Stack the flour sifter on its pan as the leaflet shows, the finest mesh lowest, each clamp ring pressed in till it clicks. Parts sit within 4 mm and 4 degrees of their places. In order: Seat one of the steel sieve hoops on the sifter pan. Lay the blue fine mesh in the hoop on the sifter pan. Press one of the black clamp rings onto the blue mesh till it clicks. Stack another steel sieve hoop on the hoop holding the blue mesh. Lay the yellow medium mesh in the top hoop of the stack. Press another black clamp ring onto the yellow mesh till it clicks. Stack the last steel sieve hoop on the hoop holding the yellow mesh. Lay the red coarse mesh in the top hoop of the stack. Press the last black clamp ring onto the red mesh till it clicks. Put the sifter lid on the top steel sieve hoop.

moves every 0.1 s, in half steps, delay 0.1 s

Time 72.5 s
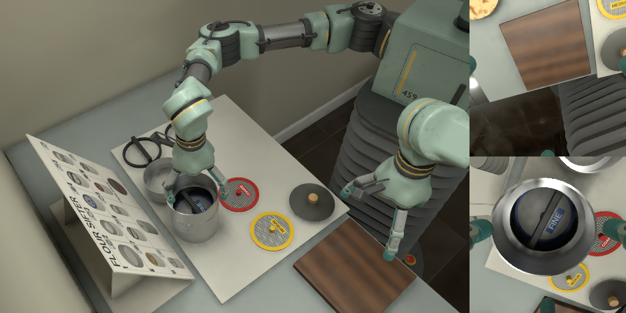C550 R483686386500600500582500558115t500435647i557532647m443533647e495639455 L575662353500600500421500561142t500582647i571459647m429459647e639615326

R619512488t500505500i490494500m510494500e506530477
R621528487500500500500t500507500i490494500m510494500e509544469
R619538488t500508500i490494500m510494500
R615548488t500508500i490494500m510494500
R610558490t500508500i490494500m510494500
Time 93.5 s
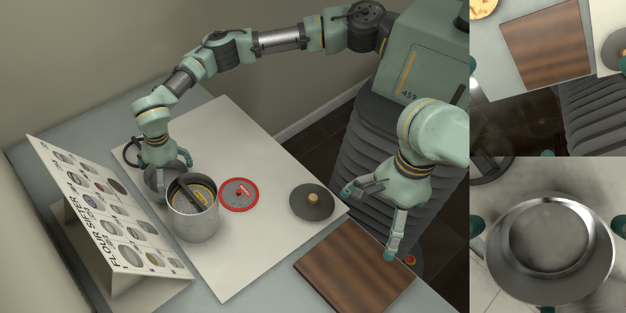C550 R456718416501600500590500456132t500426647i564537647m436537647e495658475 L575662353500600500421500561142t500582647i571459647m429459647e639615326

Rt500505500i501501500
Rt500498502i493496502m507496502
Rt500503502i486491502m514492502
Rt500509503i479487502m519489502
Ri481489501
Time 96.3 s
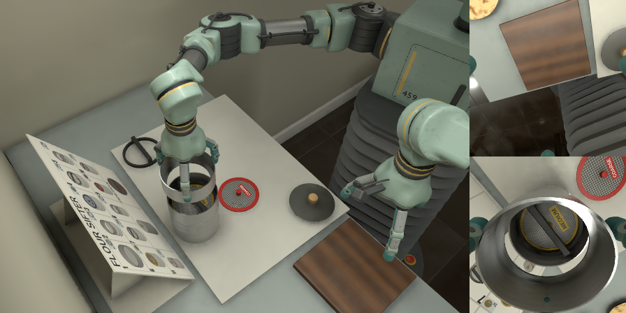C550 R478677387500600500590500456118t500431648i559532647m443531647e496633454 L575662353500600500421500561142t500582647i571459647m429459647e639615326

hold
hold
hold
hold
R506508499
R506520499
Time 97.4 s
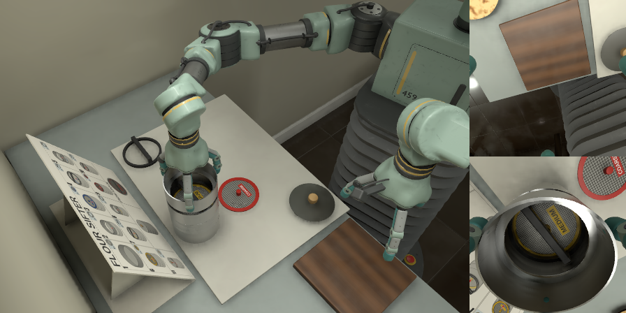C550 R479684386501600500590500456118t500430648i559532647m443531647e496638454 L575662353500600500421500561142t500582647i571459647m429459647e639615326

R504514502
hold
hold
Rt501511502i483488502
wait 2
Rt500506501i492494501m508495501
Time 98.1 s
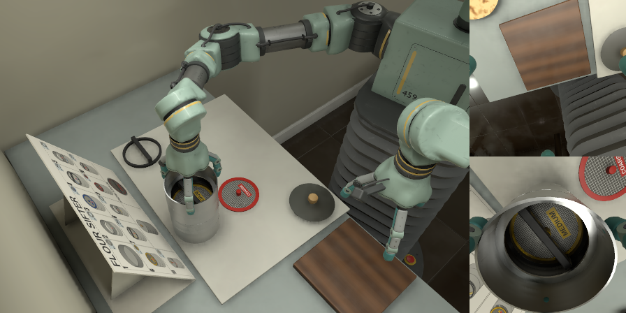C550 R479687386501600500590499456118t500430648i559532647m443531647e495640454 L575662353500600500421500561142t500582647i571459647m429459647e639615326

Rt500501500i500501500m500501500
Rt500499500i501501500m499501500
Rt500498500i502501500m498501500
Rt500496500i503501500m497502500
R504498500t500493500i507504500m491505500
Ri506505500m492506500
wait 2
Rt500501500
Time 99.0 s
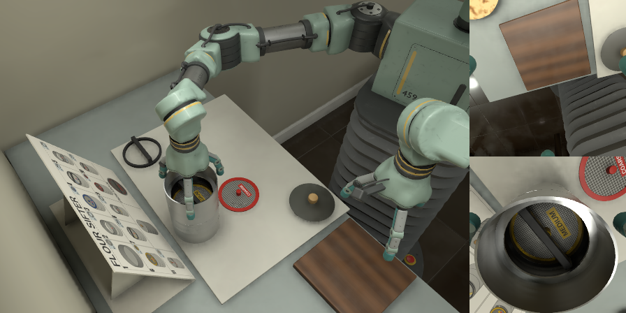C550 R479687386500600500590500456140t500421647i568538647m433538647e495640454 L575662353500600500421500561142t500582647i571459647m429459647e639615326

Rt500501499
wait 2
R502484502
R504470502
R504446502
R508426505t500504500i497499499m503499499
R521418516t500512500i490495499m510495499
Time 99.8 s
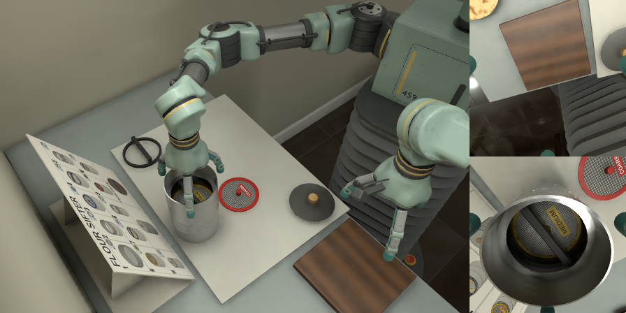C550 R479684386500600500590500456140t500422646i568538647m433538647e495638454 L575662353500600500421500561142t500582647i571459647m429459647e639615326

R539422531t500512500
R563442553t500509500i490494500m510494500
R580464569t500505500i489494500m511494500
R591492578t500504500i489493500m511493500
R596518582t500505500i489494500m511494500
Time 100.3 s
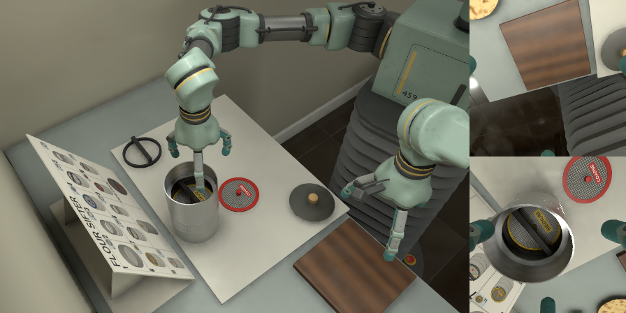C550 R485672391500600500590500456113t500435647i556532646m444532646e494631460 L575662353500600500421500561142t500582647i571459647m429459647e639615326

R591546576t500507500i489494500m511494500
R582568569t500508500i489494500m511494500
R567590554t500509500i489494500m510494500
R550606542t500509500i490494500m510494500
R532618525t500509500i490494500m510494500
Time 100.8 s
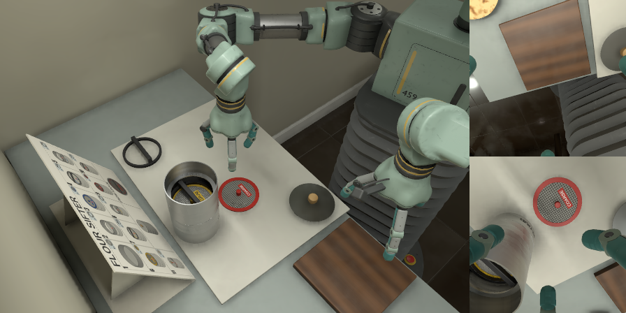C550 R503680406500600500590500456079t500446647i538522646m462522646e493639473 L575662353500600500421500561142t500582647i571459647m429459647e639615326

R517624515t500511500i490494500m510494500
R510626505t500512500i490494500m510494500
R506624503t500512500i491495500m509495500e513578507
R504614502t500512500i496498500m504497500
R504598502t500512500i496498500m503498500
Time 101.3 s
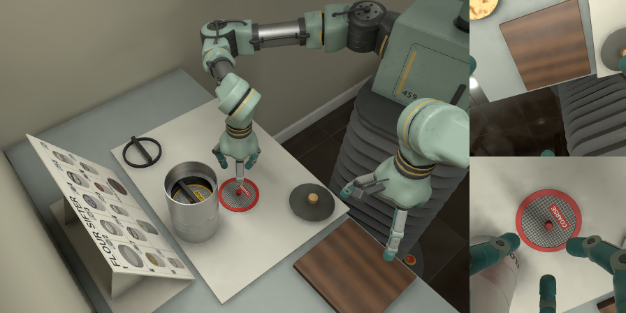C550 R506704409500600500590500456046t500463647i524514647m476514647e494654478 L575662353500600500421500561142t500582647i571459647m429459647e639615326

R504574502t500502499i497498499m503498499
R504550502t500504498i491495497m509495497
R502528502t500502500i500499500m501500500
Rt500507499i496497498m504498498
Rt500510497i492495496m508495496
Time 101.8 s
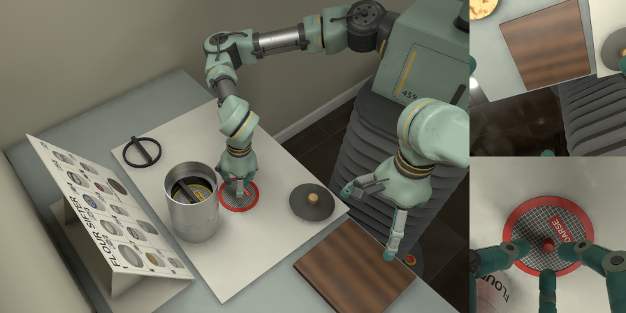C550 R506719409501600500590500456028t500473646i517510645m483510645e496662479 L575662353500600500421500561142t500582647i571459647m429459647e639615326

Rt500500501i502501501m498501501
Rt500501500i498499500m502499500
Rt500497502i507504503m493504503
R504498500i505503502m495503502
R504506500t500499501
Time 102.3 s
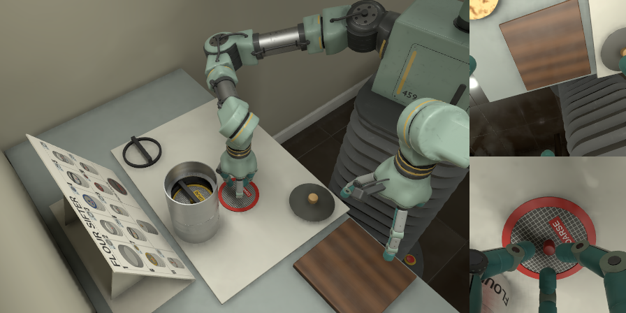C550 R506720409500600500590500456023t500477646i516509645m484509645e496663479 L575662353500600500421500561142t500582647i571459647m429459647e639615326

R504514500
R502522500
R502524500t500504500i496498500m503498500
R502520500t500512500i490494500m510494500
R502514502t500512500i489494500m510494500
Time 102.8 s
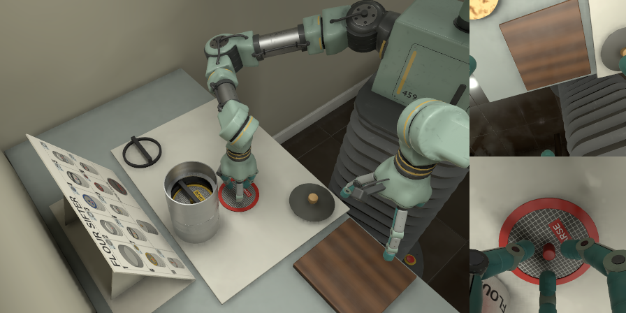C550 R506723409501600500590500456031t500476646i520511647m480512647e497664479 L575662353500600500421500561142t500582647i571459647m429459647e639615326

Rt500502499i497499499m503498499
Rt500506498i491495496m509495496
Rt500510495i487492492m514492492
R504498500t500514494i483490490m517490490
Rt500512494
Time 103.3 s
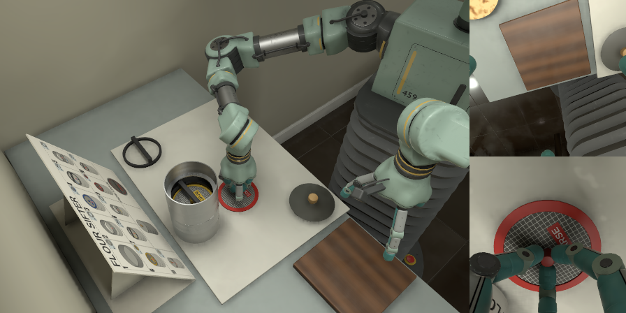C550 R506725409500600500590500456009t500488646i511506646m489506646e497665479 L575662353500600500421500561142t500582647i571459647m429459647e639615326

hold
Ri485492491
Rm515492491
R502494500
R502480500
R502460502
R502422502
R502388502
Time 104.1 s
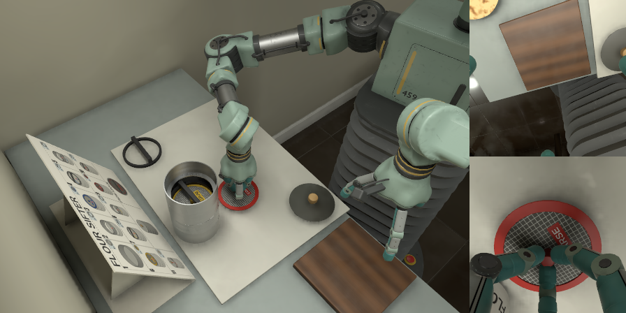C550 R506722409500600500590500456008t500488646i511506646m489506646e497664479 L575662353500600500421500561142t500582647i571459647m429459647e639615326

R502360500
R504346500
R504340500
R504340500
R498350496
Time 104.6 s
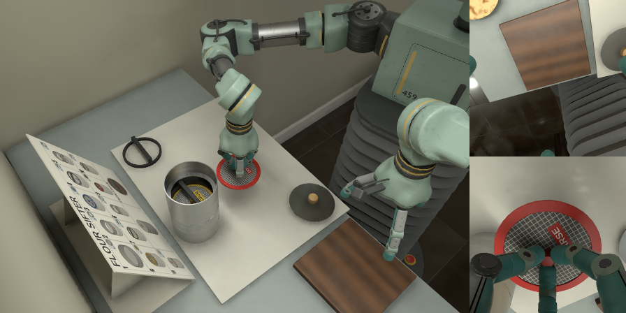C550 R506696409500600500590500456008t500488646i511506646m489506646e494652478 L575662353500600500421500561142t500582647i571459647m429459647e639615326

R487364487
R459390465
R431414442
R407446420
R394472409
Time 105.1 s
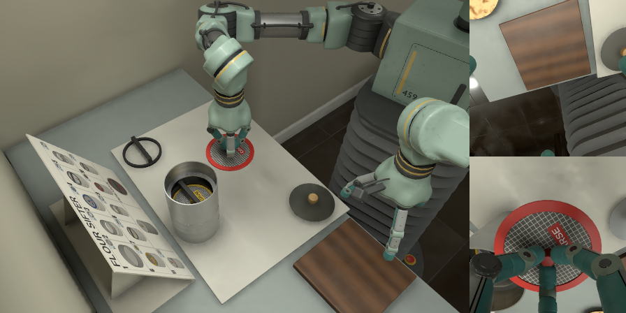C550 R499673403501600500590499456008t500488646i510506646m489506646e493636472 L575662353500600500421500561142t500582647i571459647m429459647e639615326

R396502411
R405522420
R431534442
R457536464
R479526484
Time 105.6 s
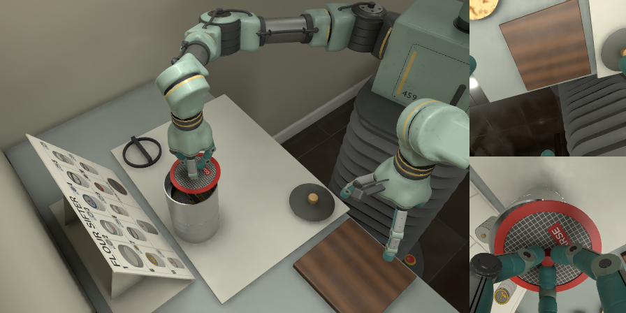C550 R481675388502600500590499456008t500488646i510506646m489506646e495632456 L575662353500600500421500561142t500582647i571459647m429459647e639615326

hold
R500504498
hold
hold
hold
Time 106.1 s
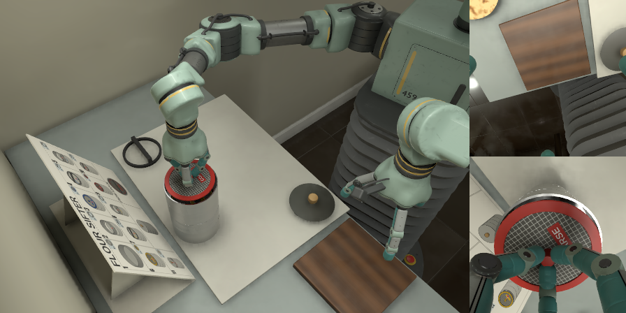C550 R478678387501600500590500456008t500488646i510506646m489506646e496633454 L575662353500600500421500561142t500582647i571459647m429459647e639615326

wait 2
R504502502
R504508502
R504514502
R504522500
R504532500
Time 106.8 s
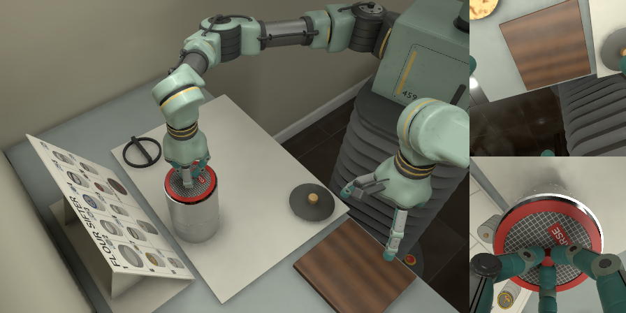C550 R479679386500600500590500456008t500488646i510506646m489506646e496634454 L575662353500600500421500561142t500582647i571459647m429459647e639615326

R504540502
R504542502
R504542502
R502532502
R504524502
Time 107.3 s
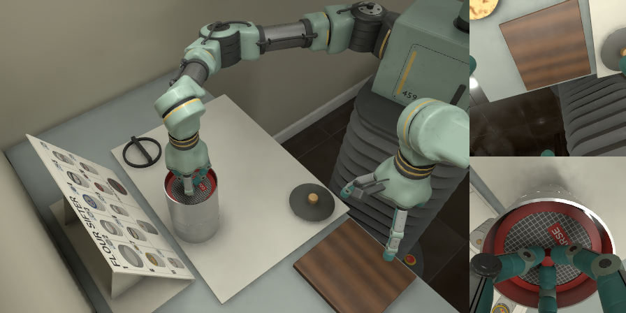C550 R479687386500600500590500456008t500488646i510506646m489506646e495639454 L575662353500600500421500561142t500582647i571459647m429459647e639615326

hold
hold
hold
hold
Rt500509496i489494494m512494494
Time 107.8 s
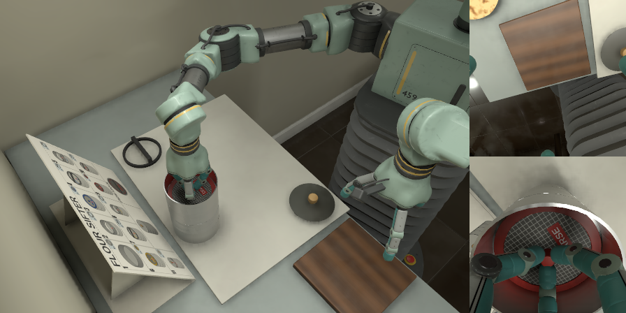C550 R479690386500600500590500456008t500488646i511506646m489506646e495641455 L575662353500600500421500561142t500582647i571459647m429459647e639615326

Rt500503498i496498498m504498498
Rt500499500i501500500m499500500
Rt500498500i502501500m498501500
Rt500497500i503502500m497502500
Rt500496500i503502500m497502500
Rt500493500i506504500m494504500
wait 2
Rt500498501i502501501
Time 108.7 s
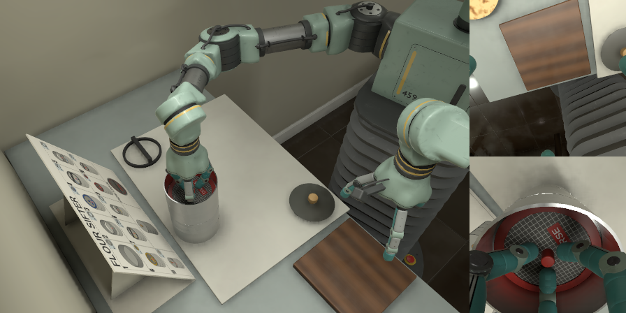C550 R479690386500600500590500456022t500481646i516509646m484509646e495641455 L575662353500600500421500561142t500582647i571459647m429459647e639615326

hold
R502496500
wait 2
R504492502
R504480502
R504460502t500496500i503502500m496502501
R502432502i504502500
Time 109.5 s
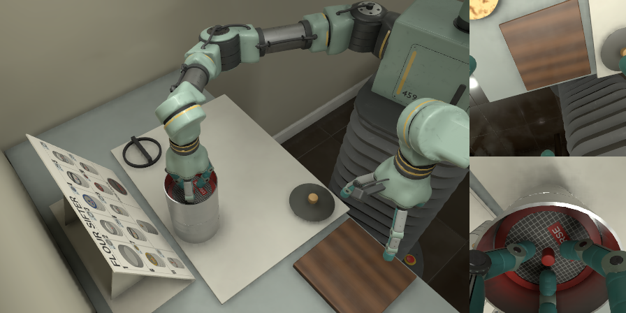C550 R479689386500600500590500456028t500478647i519511647m481511646e495641454 L575662353500600500421500561142t500582647i571459647m429459647e639615326

R499408506500498502500
R486408525500492502500m498501500
R468424549500482500500
R447456577500468500500
R430486598500456500500
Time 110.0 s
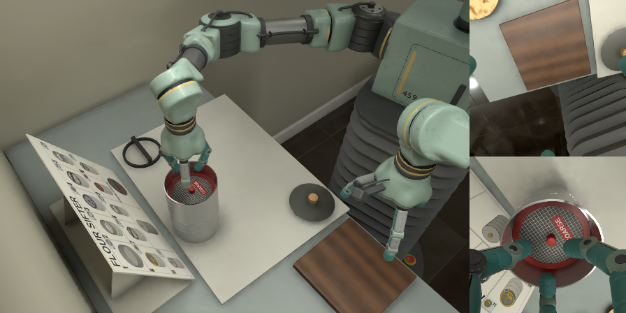C550 R477675389500600500591500459037t500474647i523513647m477513647e495631456 L576662353500600500421500561142t500582647i571459647m429459647e639615326

R420514613500448500500
R416532618500444500500
R416548618500444500500
R420556613500442500500
R421564611500442500500
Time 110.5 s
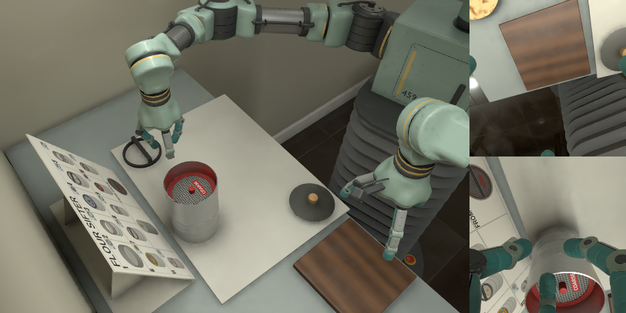C550 R463676407500600500599500487037t500474647i523513647m477513647e493631472 L575662353500600500421500561142t500582647i571459647m429459647e639615326

R423572609500442502500
R425578607500442502500
R427586603500442502500
R430592598500442502500
R436598592500444502500
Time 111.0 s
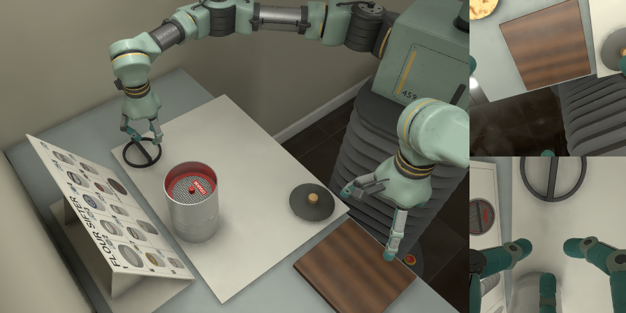C550 R446692430501600500596499529037t500474647i523513647m477513647e493636483 L575662353500600500421500561142t500582647i571459647m429459647e639615326

R447602579500450502500
R459600562500460502500
R473582540500474502500
R486560523
R497534510
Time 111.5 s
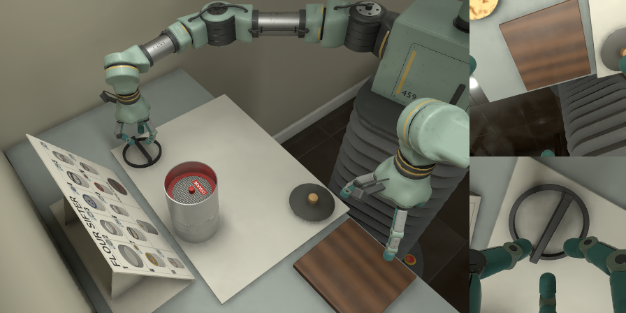C550 R435712445501600500582499557037t500474647i523513647m477513647e494644484 L575662353500600500421500561142t500582647i571459647m429459647e640615326

hold
R504504502500498500500
R504498502
hold
hold
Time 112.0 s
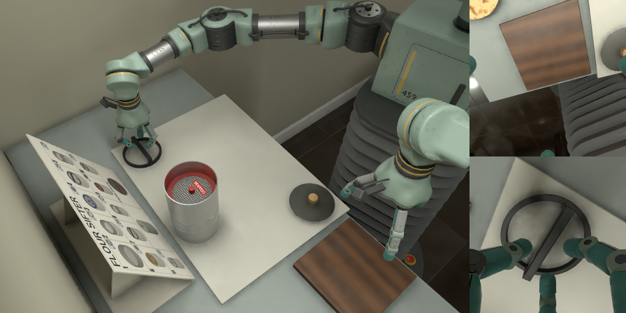C550 R434716446500600500580500559037t500474647i523513647m477513647e494647483 L575662353500600500421500561142t500582647i571459647m429459647e640615326

R504506502500494500500
R504516502500490500500
R504524502
R504528502t500505500i496498500m504498500
R504524502t500506500i490495500m510494500
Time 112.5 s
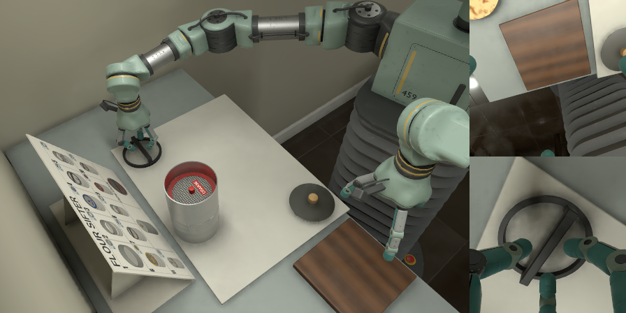C550 R434719446501600500578499562037t500474647i523513647m477513647e494648483 L575662353500600500421500561142t500582647i571459647m429459647e640615326

R504516500t500506500i495497500
Rt500506500i495497500m505497500
Rt500502499i498498499m502499499
Rt500505498i493496497m506497497
Rt500508497i489493495m510494495
